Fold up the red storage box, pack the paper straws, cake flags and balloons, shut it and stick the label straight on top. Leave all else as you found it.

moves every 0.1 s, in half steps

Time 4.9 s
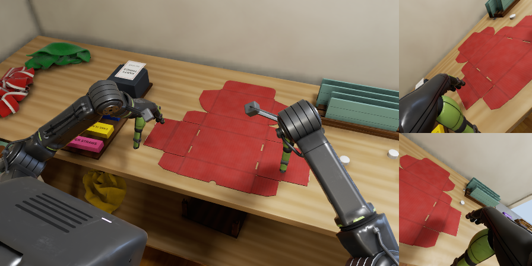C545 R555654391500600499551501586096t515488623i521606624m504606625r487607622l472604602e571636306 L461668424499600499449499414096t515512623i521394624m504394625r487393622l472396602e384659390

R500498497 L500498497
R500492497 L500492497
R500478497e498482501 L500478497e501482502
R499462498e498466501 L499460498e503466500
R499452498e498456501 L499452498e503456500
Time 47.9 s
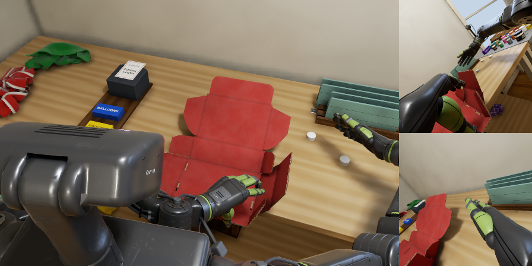C545 R591671413412546512514501599030t555604575i527645595m504653602r483642602l460623586e585656325 L524676366539587529430549447096t515512623i521396625m504394625r487393622l473399604e429662387

hold
hold
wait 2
R496496495
R494496492
hold
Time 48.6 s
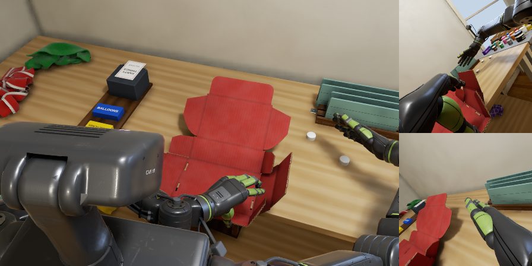C545 R591671413412546512514501599030t555604575i527645595m504653602r483642601l460623586e585656324 L524676366540587529431549447096t515512623i521396625m504394625r487393622l473399604e428662387

hold
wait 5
Rt502499500i500497503r499504495
Rt517484510i498490512m500495506r499503496
Rt522456528i497481518m500482515r501496504l501498503
Rt503427543i496473521m500469519r503480515l505494507
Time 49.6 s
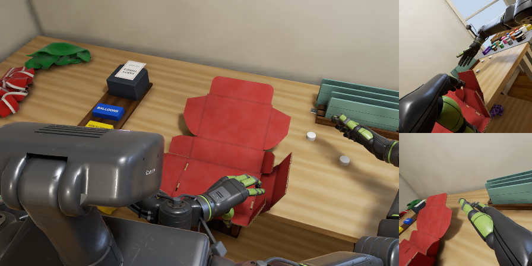C545 R591671412412546512514501599038t572587585i525635606m504646609r483641603l460622586e585657323 L524676366539587529431549447096t515512623i521396625m504394625r487393622l473399604e428662387

Rt461412540i496475516m500465515r504474517l509487513
Rt445431523i497480511m500475509r503473513l509487512
Rt454456504m500485503r502484506l506491507
Rm500493501r501492502l503494504
Rt490491497
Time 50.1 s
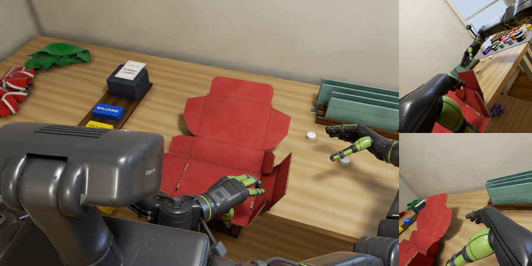C545 R591671412412546512514501599096t519491624i521605625m504607625r487608621l471607600e585657323 L524676366539587529431549447096t515512623i521396625m504394625r487393622l473399604e428662387

Rl501498502
Rl501499501
hold
hold
hold
Lt500505498i500492496m500497498r500499499
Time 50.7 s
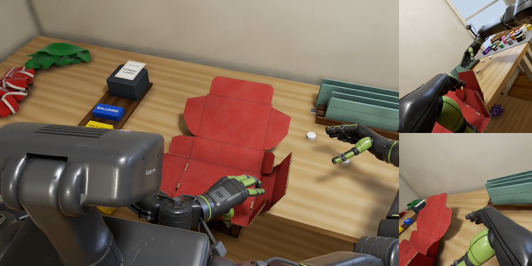C545 R591671412412546512514501599096t515488623i521604625m504606625r487607621l472604602e585657323 L524676366539587529431549447096t515512623i521396625m504394625r487393622l473399604e428662387

Lt497513493i500485492m500489494r500493496l499494496
Lt500519488i500479486m500486490r500489493l498487491
Lt499518487i500480485m500481486r500481487l498483487
Lt501511491i500487489m500486489r500487490l498483485
Lt500505494i500494494r500492493
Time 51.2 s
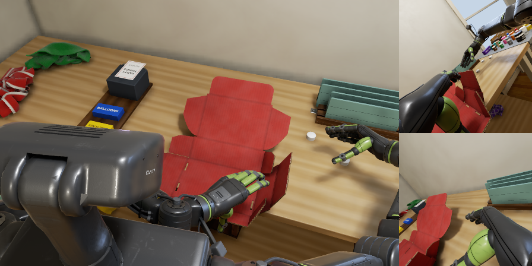C545 R591671412412546512514501599096t515488623i521604625m504606625r487607621l472604602e585657323 L524676366539587529431549447096t514534609i521372609m504373611r487375610l471384593e428662387

Lr500494495
Lm500499499l499496496
Ll499496496
Ll499496495
Ll499497496
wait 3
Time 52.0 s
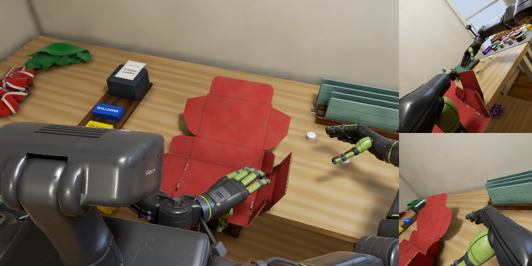C545 R591671412412546512514501599096t515488623i521604625m504606625r487607621l472604602e585657323 L524676366539587529431549447096t515536606i521370607m504370608r487369605l470377585e428662387

hold
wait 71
R494498499 Lt500499501i500502501m500501501r500502501l500501501
R478508501 Lt500492508i500512510m500512510r500513510l502510510
R458520504 L498500497t500488510r500512510l502507507
R438538511500498503500 L501506494504504495500i500508506m500510508r500507506l501506505
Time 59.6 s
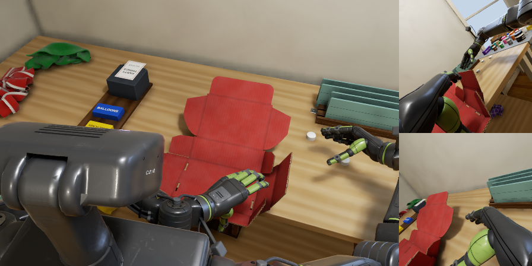C545 R587674413412546512514501599096t515488623i521604625m504606625r487607621l472604602e585659321 L524676366539587529431549447096t515529613i521379615m504379616r487379613l472386595e428662387

R427550519500498507500 L506514491507508490500t500494504m500502501r500504503
R429558528501494512500 L511526492513512480500i500506502m500502500
R441556534501490514500 L516534491517518472500t500505497i500502502m500501501
R444540532501484512500 L513528498515518474500t500502499i500500501e462526493
R443522527502480509500 L508514507512514479500t500499501e469514498
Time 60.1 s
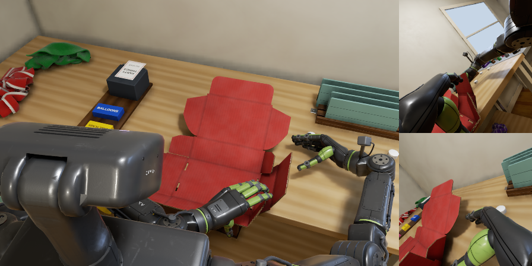C545 R569687420407537505506502600096t515488623i521604625m504606625r487607621l472604602e577668329 L528683365558575533435566462096t515526615i521384618m504382619r487383616l473389597e421669385

R441512521500476507500 L502506513508510481500e472508499
R440506517501474504500 L501502514508508484500t500489504i500507502m500504501
R443502510500470500500 L498498511506506491500t500499500i501500500m500501500l499497497
R447500502500468500500 L498498507504504495500i500498499
R460496490500472500500 L498496501502502496500
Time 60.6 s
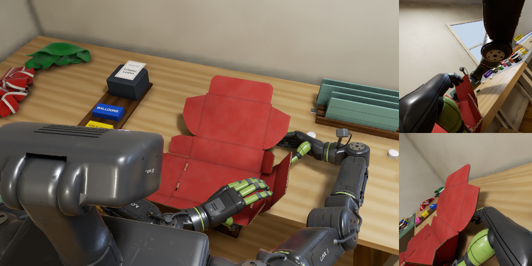C545 R555690423408533481480501598096t515488623i521604625m504606625r487607621l472604602e567662346 L530683368568565533441576471096t515521618i521385618m504384619r487383616l472389597e415670384

R472496476499480498500 L497496500500502497500m500499500
R482496469499488498500 L497494500500502497500
R485496464499492498500 L499492498502502496500
R484496465497492500500 L498490501502504496500
R483496468497492500500i500502499 L499488506502504496500
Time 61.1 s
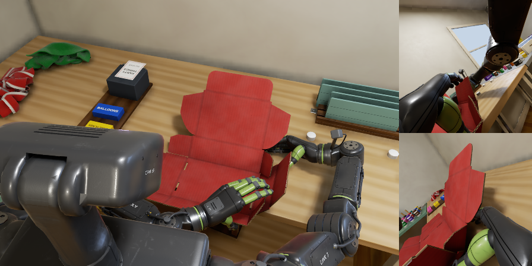C545 R550689415411533468467503594096t515488623i521604625m504606625r487607621l472604602e569666342 L530682368571563532443578474096t515523617i521383618m504383619r487383616l472389597e414670385

R479494471497494500500i501503499e515516469 L501480514502504493500
R476494471494494499500 L503474520504504495500
R477494470493496498500 L506474521508504497500
R479494471492498496500 L507476520513502498500
R481494474492498496500 L508482514524500502500e512476513
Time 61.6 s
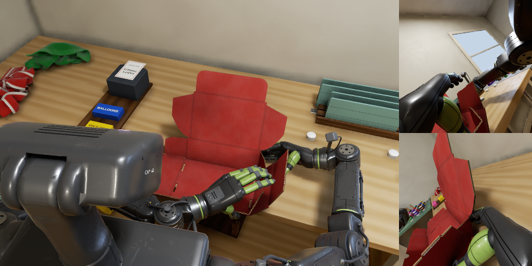C545 R545689408413533463464507593096t515488623i521609623m504606625r487607621l472604602e572670333 L531677372574559532445580479096t516523617i521383618m504383619r487383616l472389597e413667387

R482492476490502497500i500498501 L510488507529498506500t499500500e522472513
R482494479492508499500i500496501 L511494504528498507500t498500500
R483494480493514498500i500495502 L508496504522498506500t497500500
R480496483496520498500 L502498503515498504500t496500500
R479496486497526500500t501501500i499495502 Lt495499500
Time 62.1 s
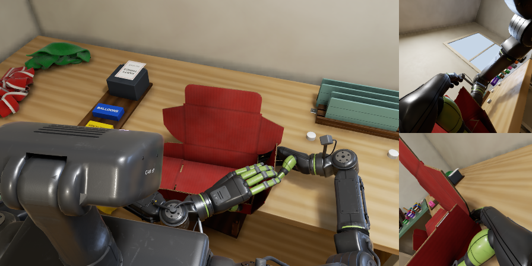C545 R541687403411533470473515595096t515487622i522609623m504608625r487607621l472604602e576674321 L534675375570555546440580496096t518524617i521383618m504383619r487383616l472388597e417662389

R480496490497528500500i499494502
R482496493497528500500t501502500m500498501 L501498504t494498501
R490496503498522501500t501502500i499495502 L504498515
R496496515500514500500t500503501m500498501 L505496524
R502498526t501503501 L508498531
